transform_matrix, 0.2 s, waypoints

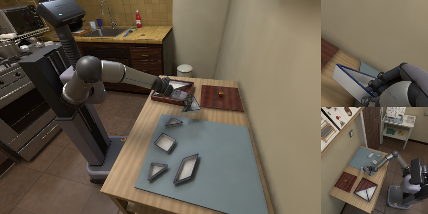R 626 -132 92, 45 8 -89, 80 -48 36, 0, tips 13 32 104, 20 46 105, 6 44 105, -9 36 47. Base. Camera 527 -706 577, -6 75 -66, 100 3 -5
matrix: 0.402 0.798 0.450 0.626 0.872 -0.483 0.077 -0.132 0.279 0.361 -0.890 0.092; gripper: 0.000; thumb: 0.013 0.032 0.104; index: 0.020 0.046 0.105; middle: 0.006 0.044 0.105; ring: -0.009 0.036 0.047
base: 0.000 0.000 0.000

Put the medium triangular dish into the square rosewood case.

matrix: 0.582 0.675 0.454 0.616 0.767 -0.642 -0.029 -0.083 0.272 0.365 -0.891 0.092; thumb: 0.014 0.042 0.100; index: 0.019 0.041 0.104; middle: 0.005 0.038 0.103
